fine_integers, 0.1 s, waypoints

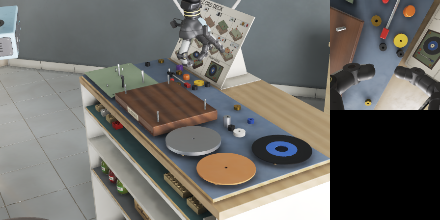R 790 112 125, 7 3 -100, 82 56 7, 32, tips 0 -29 158, 30 124 157, 0 26 160, -30 124 157. Base. Camera 290 -1661 795, 19 89 -42, 97 -22 -4
78982,11203,12493,14445,27392,898,3189,0,-2875,15758,3034,12442,15718,0,2644,15991,-3034,12442,15718,0,0,0

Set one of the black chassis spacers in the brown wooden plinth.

78837,12303,5513,7236,30235,1361,3128,0,-2862,15763,3034,12499,15727,0,2609,16002,-3034,12499,15728,-20,0,3
